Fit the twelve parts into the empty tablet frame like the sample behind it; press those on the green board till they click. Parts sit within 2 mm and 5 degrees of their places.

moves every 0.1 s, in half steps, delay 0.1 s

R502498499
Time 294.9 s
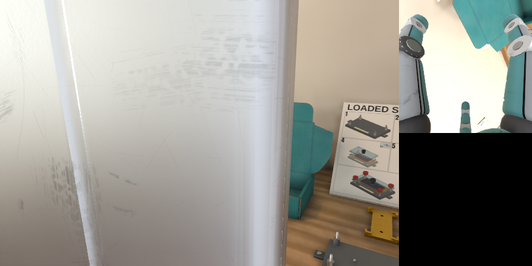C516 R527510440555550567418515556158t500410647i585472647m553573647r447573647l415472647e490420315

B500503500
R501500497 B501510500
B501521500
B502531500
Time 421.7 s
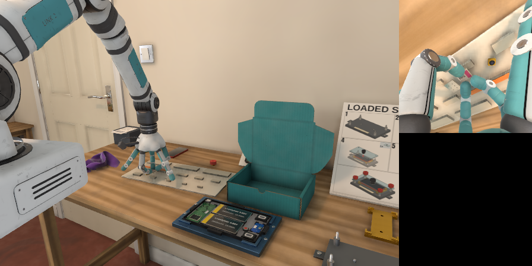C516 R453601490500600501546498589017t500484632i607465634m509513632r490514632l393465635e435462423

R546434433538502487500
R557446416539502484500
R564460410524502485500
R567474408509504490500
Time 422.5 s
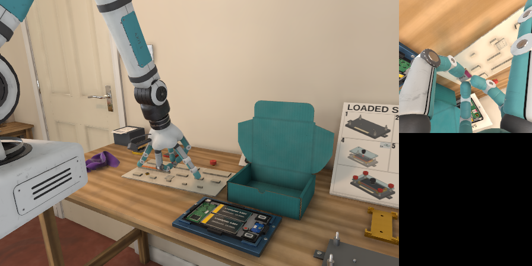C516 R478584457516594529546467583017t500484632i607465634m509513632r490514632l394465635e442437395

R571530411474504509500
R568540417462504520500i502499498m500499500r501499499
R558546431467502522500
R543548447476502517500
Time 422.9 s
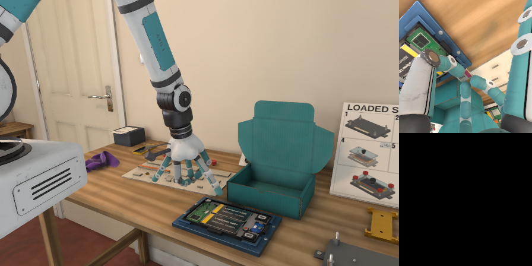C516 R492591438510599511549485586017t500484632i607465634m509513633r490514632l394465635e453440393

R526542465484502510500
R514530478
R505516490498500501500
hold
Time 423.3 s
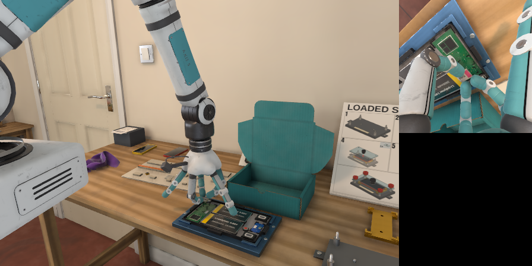C516 R499600429502600500551500586017t500484632i606465635m510513633r491514632l394465635e462448395

Rm500499499
hold
hold
hold
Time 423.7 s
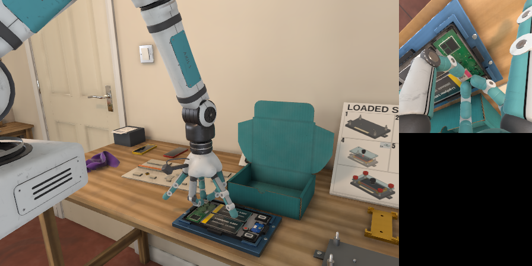C516 R499601429501600499551500586017t500484633i606465635m510513633r491514632l394465635e463449395

hold
R497498499
hold
hold
hold
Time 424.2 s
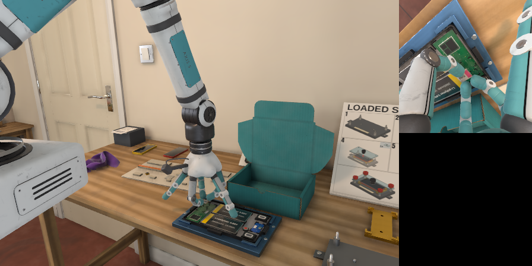C516 R499600429501600499551500586017t500484633i606465635m510513632r491514632l394465635e463448395

R494508502500502500500
R489516506
R491518505500502500500
R494516502
R497512499
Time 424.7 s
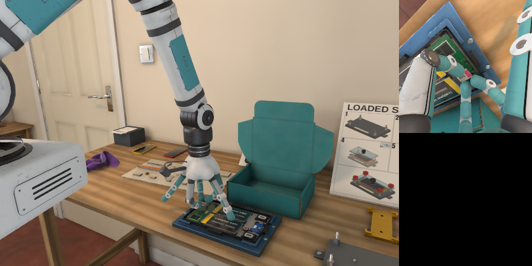C516 R497603430501600499552500586017t500484633i606465635m510513632r491514632l394465635e463450397

R499506498
R499504498
R499502498
hold
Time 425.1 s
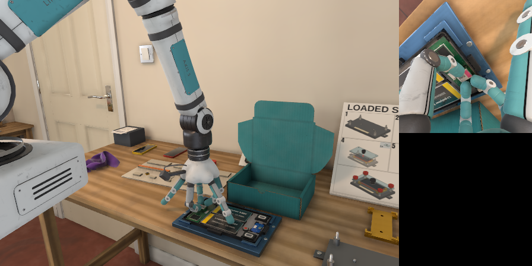C516 R497606430501600499552500586017t500484633i606465635m510513632r491514632l394465635e464452398

R499500498
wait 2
Rt500501500i502499498
Ri501500499
Rt500499500i501500500m500501500r500501500
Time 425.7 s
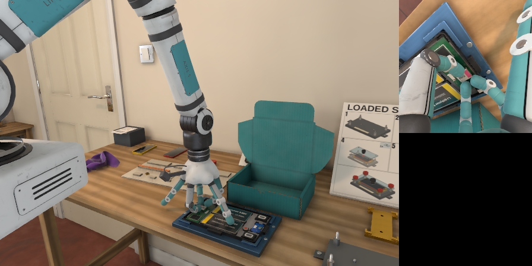C516 R497606430501600499552500586017t500484633i606465635m510513632r491514632l394465635e464452398

Ri501500499r499501500
Rt500498500m501501500
Rt500498500i501500500m501502500r499502500
Rt500498500m502502500l499500499
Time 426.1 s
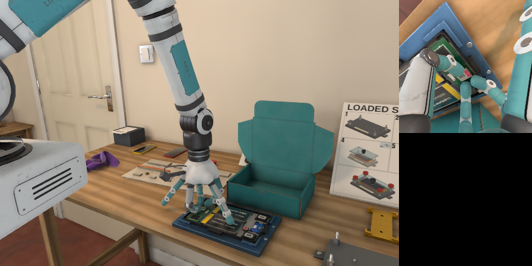C516 R497606430501600499552500586019t500482633i606466635m510513632r490515632l394465635e464452398

Ri501500500m502502500r499501500
hold
R499494498i501499499
R501488497
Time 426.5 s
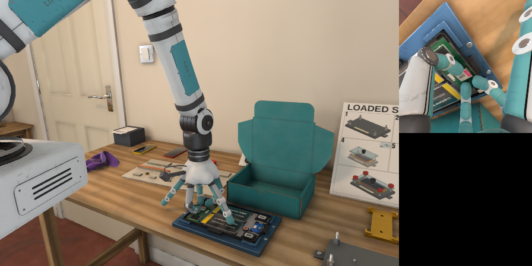C516 R497606430501600499552500586023t500481633i606466635m512515632r489516632l393465634e464452398

R505484496i503499498l498499498
R506482494i504499497l496499497
Rr499500501l496499496
R501494497i503499497l497499497
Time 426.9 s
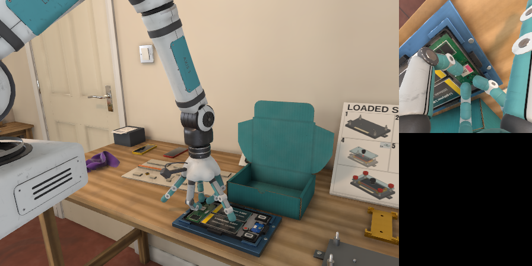C516 R498603430501600499552500585023t500481633i609465633m512516632r489516632l391465632e463450397

Rl498499498
Ri502499498
R497496499t500501500m499499501r501499500
R495480504t500502499m499500500r501499499
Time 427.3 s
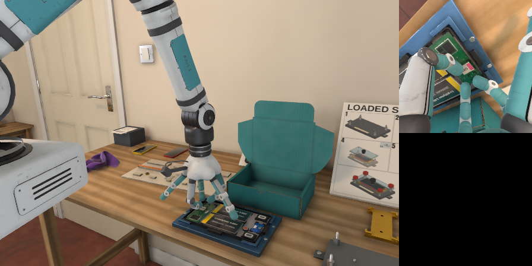C516 R498603430501600499552500586024t500481633i612463630m512516632r488516633l387463629e463450397

R488462513502502499500t500505497i497501503m497497498r503496497l504501504
R472446529511512494500t500501500i500500499m499499500r501499500l499500500
R458440544519524489500t500499501
R450448556529538486500l499500499
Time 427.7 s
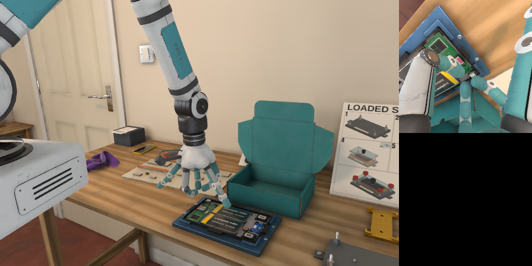C516 R494594435505600504557494582018t500484632i611464631m510514632r490514632l388464630e458445395

R444460562536550487500i502499498l499500499
R442472563537560497500i502499498
R444480562532564508500l498499498
R450486562525566517500i504499496
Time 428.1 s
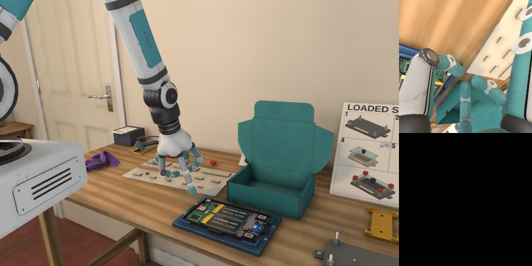C516 R482586449516596524583473549020t500482632i609464632m510514633r490514632l389464631e446437393

R451490560519568523500
R451494560516568526500l499500499
R449498558516570526500
R447500561516572526500
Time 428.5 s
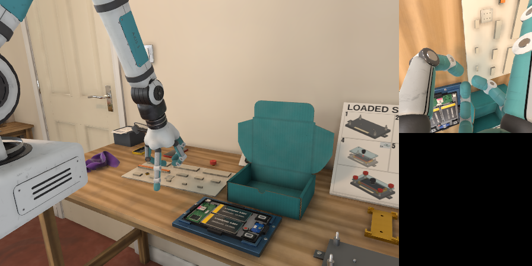C516 R472584463514594530599485498020t500482633i610464632m510514633r490514632l388463630e440437397

R448504563514574529500
R449508560512570528500l498499498
R452512555507562525500
R455514554500558523500
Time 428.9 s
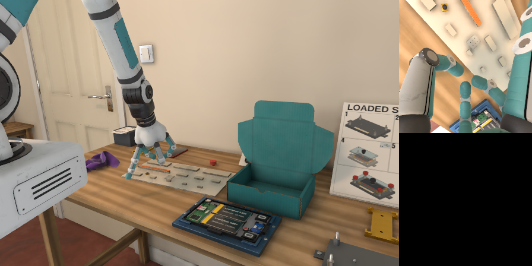C516 R460586476512594531585507447020t500482633i610464632m510514633r490514632l388464630e435441404

R454518556489554523500l500500499
R453524559478552523500
R454532561472546518500l499500499
R456542556473536514500l498499498
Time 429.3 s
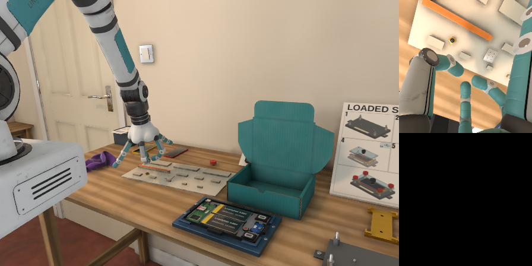C516 R450591489506599516554510417020t500482633i610464632m510514633r490514632l390464632e432449414

R465544544477524508500l498499498
R480536526489512504500l497499497
R489522512496504501500
R497508503
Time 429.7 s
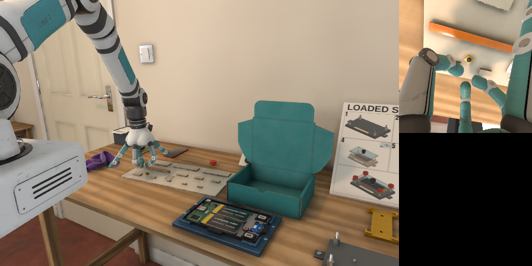C516 R443600497502600501540500409020t500482633i610464632m510514633r490514632l389464631e429464426

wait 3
R501498497
hold
R503498497
hold
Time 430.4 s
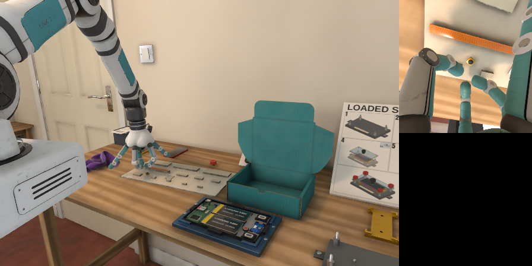C516 R443601498502600501540500409020t500482633i610464632m510514633r490514632l389464631e429465426

hold
hold
R511512500500504500500
R518526504500506500500
R517528505
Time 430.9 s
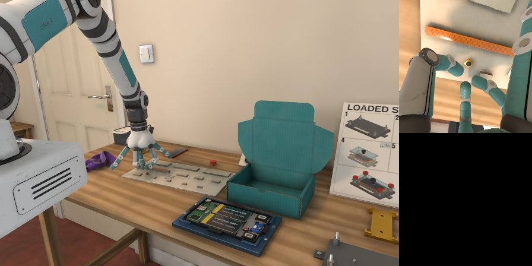C516 R444603498502600501539500408020t500482633i610464632m510514633r490514632l389464631e430466427

R509520501
R502514499
R501510497
R501508497
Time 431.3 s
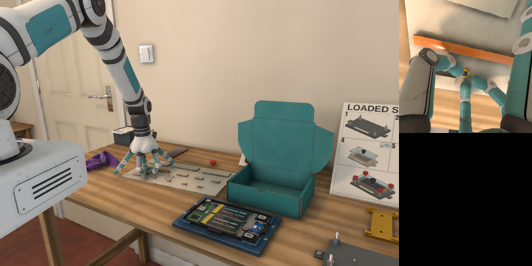C516 R446608499502600501538500408020t500482633i610464632m510514633r490514632l389464631e431471429

R501504497
hold
Rt500502500i503499497m499499500r501499500l498500498
Rt500505500m497496500r503496500
hold
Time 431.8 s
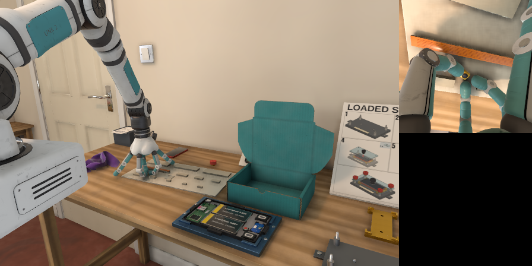C516 R446609499503600501538500408018t500483633i610464632m510514633r490514633l389464631e431472429

Rt500505500m497496500r503496500
Rt500501499m499499499r501499499l498499498
Rt500501499i501500499m499499499r501499499l499499499
Rt500502499i500501500m499498499r501498499l500499500
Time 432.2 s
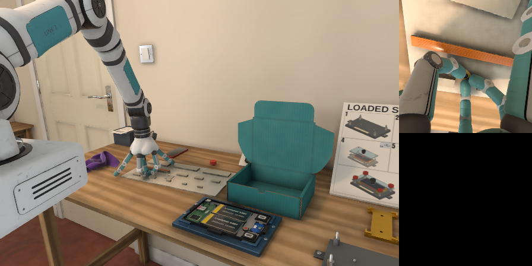C516 R446609499503600501538500408010t500487633i610464632m508511633r492511633l390465632e431472429

Rl501500500
Ri501500499l501501501
Ri502499498l501501501
Ri502499498l503501503
hold
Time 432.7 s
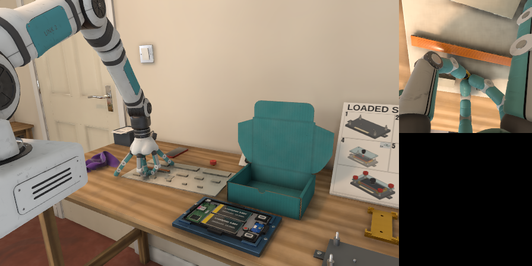C516 R446609499503600501538500408010t500487633i607466635m508511633r492510633l391465632e431472429

R501492497l501500501
R501484497l499499499
R504468492
R510454486504500501500
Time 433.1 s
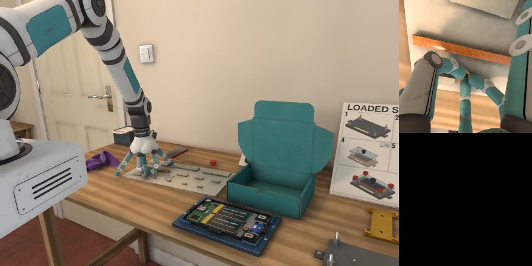C516 R446607499503600501538500408010t500487633i606466636m508510633r492510633l393465634e431471429

R524436470516498498500
R536428451526492495500
R550432431534486488500
R561444419536482483500
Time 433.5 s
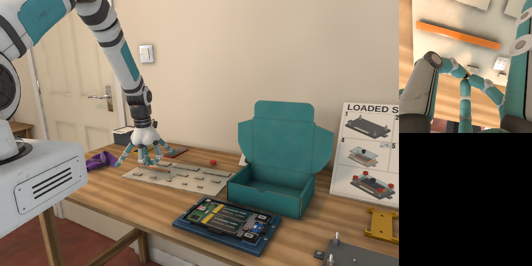C516 R450595493504599512541509409010t500487633i606466636m508510633r492510633l392464634e432456420

R570458410526476482500
R576472403509472482500
R578484402496472482500
R580494402490470482500
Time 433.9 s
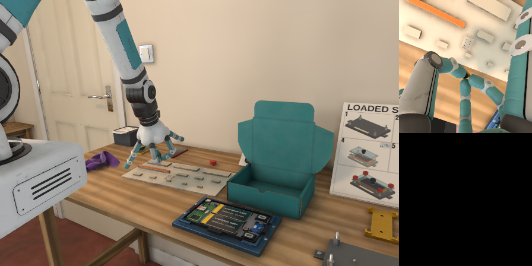C516 R465585475512594532558519421010t500487633i606466636m508510633r492510633l392464634e437441403

R581504399486470486500
R581514399483470489500
R581524404472472499500
R578536409462476511500
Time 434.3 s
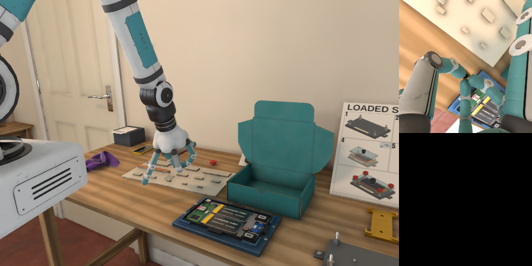C516 R482586453516595527575506435010t500487633i606466636m508510633r492510633l392464634e445438395

R568546421462482518500
R554550436471488519500
R538544457483494512500
R520534474491498505500
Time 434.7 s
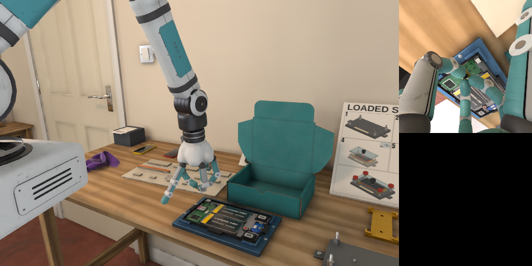C516 R497595436502600504584500446010t500487633i606466636m508510633r492510633l392464633e459446395

R508520487
hold
hold
hold
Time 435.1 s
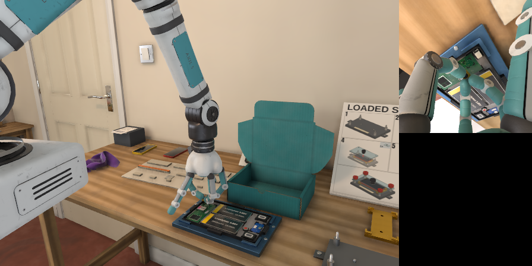C516 R500601432500600500584500446010t500487633i606466636m508510633r492510633l392464633e463450396

hold
hold
R498498501
hold
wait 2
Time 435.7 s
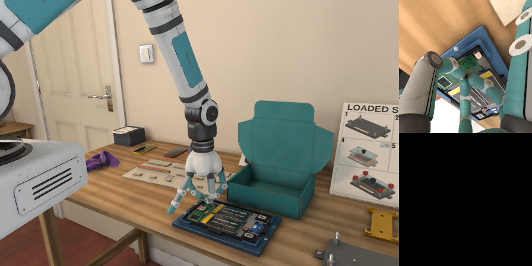C516 R500601433500600500584500446010t500487633i606466636m508510633r492510633l392464633e463450397

R501508504500498500500
R505516509
R505518509
R503514503
R500512500502500499500
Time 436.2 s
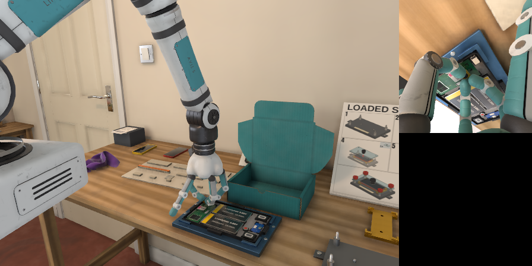C516 R500603434500600500585500447010t500487633i606466636m508510633r492510633l392464633e464452398

R499508498
R499504498
hold
R499500498
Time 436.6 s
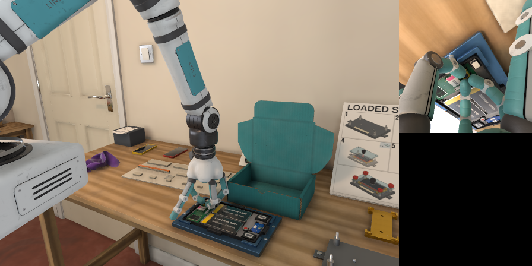C516 R500606434500600500585500447010t500487633i606466636m508510633r492510633l392464633e465454399

hold
hold
Ri502499498m499499499r501499499
Rt500501500i501500499m500499500r501500500
Rt500499500i501500500m500501500r500501500
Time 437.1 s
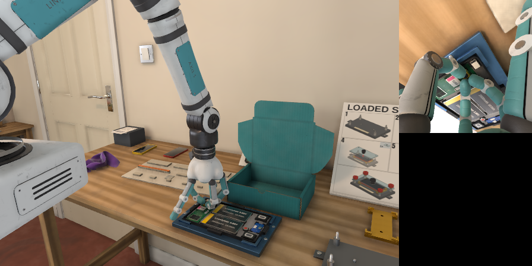C516 R501606434500600500585500447010t500487633i605466636m508510633r492510633l392464633e465454399

Rm501501500r499501500
Rt500498500
Rt500497500i503499498m502502500r498502500l499500499
Rt500497500m502503500r498503500
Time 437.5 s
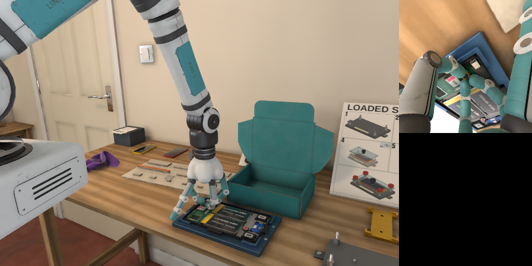C516 R500606434500600500585500447012t500486633i606466636m508511633r492511633l392464633e465454399

Rt500497500
Rt500497500r499501500
R500494500
R499488498
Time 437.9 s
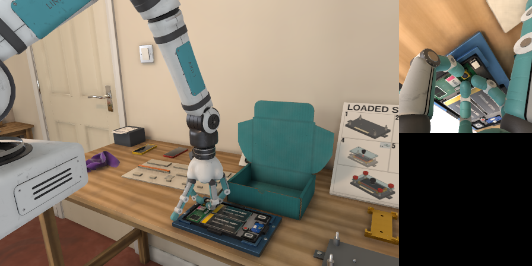C516 R501606434500600500585500447019t500483633i608466634m510514633r490514633l394465635e465454399

R496484495t500500501i502499498l496499496
R495482491t500501500i503499497
R495488493i504498496m500499500l494498494
Rl493498493
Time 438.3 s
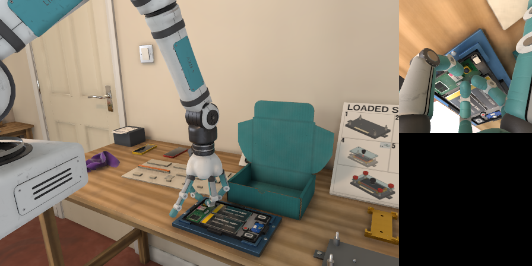C516 R500603433500600500585500447019t500482633i609465632m510514633r490514633l394465635e464452398

Ri502499498m499499499
Rl493498494
R499494498t500499500i501500499m501501500r499501500l496499496
R496480501t500496500m503504500r497504500l496499496
R493462509503498497500t500493500m505507500r496507500l497499497
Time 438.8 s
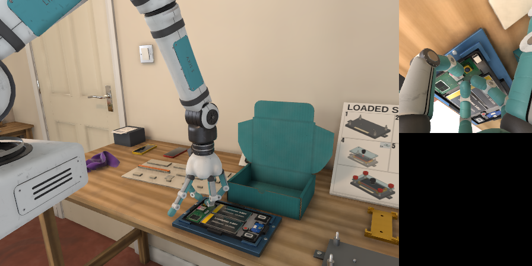C516 R500602433500600500585500447018t500483633i612464630m510513633r490514633l389464631e464451398

R483446525513496489500l498499498
R470438540523496481500l498499498
R455442558530492477500l497499497
R446454574532488476500
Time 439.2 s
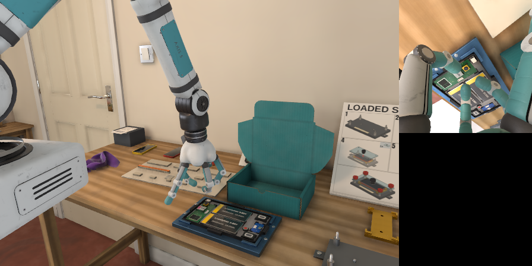C516 R496592439508599510586498449033t500476633i612464629m514520633r486520633l390464632e456443394

R443472586523484486500t500499500
R443486590509482495500
R443500592502480499500
R442510593501480502500
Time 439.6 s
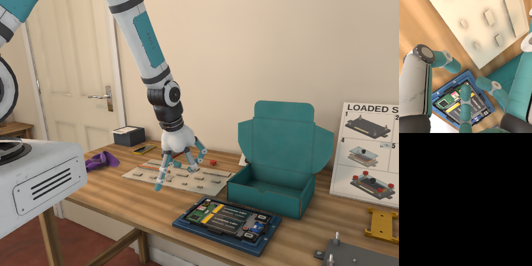C516 R485585458517595527591495458034t500475633i612464629m515520633r486521633l389464631e445439396

R443524590488484508500
R447536584474486516500
R459546570468488518500
R471550550471492514500
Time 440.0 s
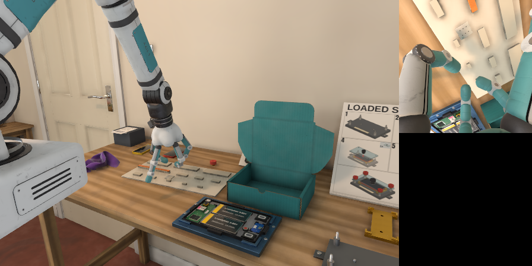C516 R472591478508598519596497471034t500475633i612464629m515520633r486521633l389464631e442448410

R483542531480496509500
R491528516
R497514503498500501500
hold
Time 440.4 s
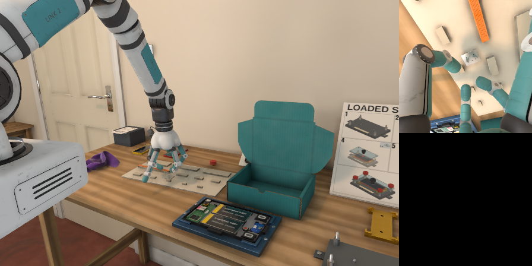C516 R467600486501600503597500475034t500475633i612464629m515520633r486521633l389464631e442461420

hold
hold
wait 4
R505512509
R508526516
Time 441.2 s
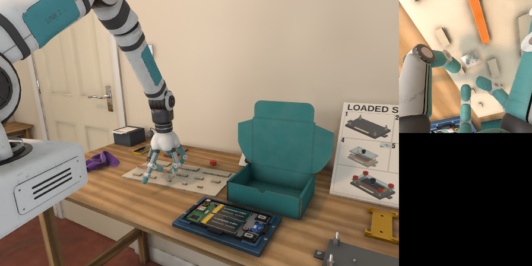C516 R467601486501600503597500475034t500475633i612464629m515520633r486521633l389464631e442462421

R505528513
R502522506
R500516500
R502510499
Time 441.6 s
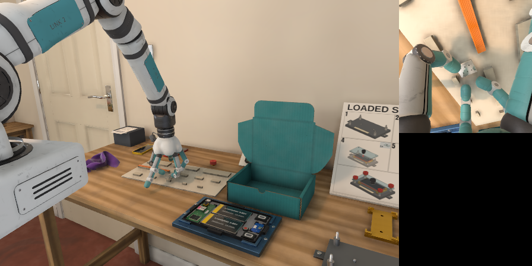C516 R468607489501600502597500475034t500475633i612464629m515520633r486521633l389464631e444467424

R501506497
R501504497
hold
hold
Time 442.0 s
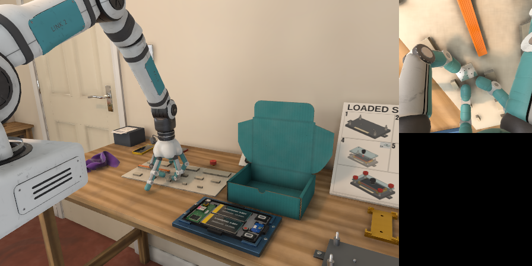C516 R468609489501600503597500475034t500475633i612464629m515520633r486521633l389464631e444469424

Rt500502500m499499500r501498500l498499498
Rt500505500m497496500r503495500
Rt500505500
Rt500505500m497496500r503495499l499500499
Rt500500499m500499500r501499499
